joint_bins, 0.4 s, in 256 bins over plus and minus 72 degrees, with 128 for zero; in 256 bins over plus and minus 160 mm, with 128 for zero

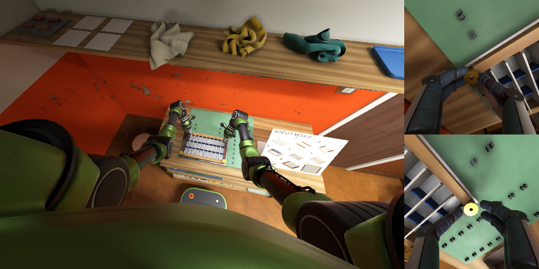R joints -10 24 56 25 -104 46, 556 -98 892, 9 -5 -99, 81 -57 10, 31, tips 0 -25 145, 12 23 147, -12 24 147. L joints 5 27 49 28 -104 45, 567 209 883, 2 0 -100, -65 -76 -1, 17, tips 0 18 145, 12 -15 146, -12 -16 146. Torso joints 803. Base. Camera 98 11 1789, 45 8 -89, 18 -98 0

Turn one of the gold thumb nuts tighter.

120 131 123 80 122 44 64 128 128 128 128 128 128 128 128 128 117 132 121 77 124 50 4 128 128 128 128 128 128 128 128 128 128 128 128 128
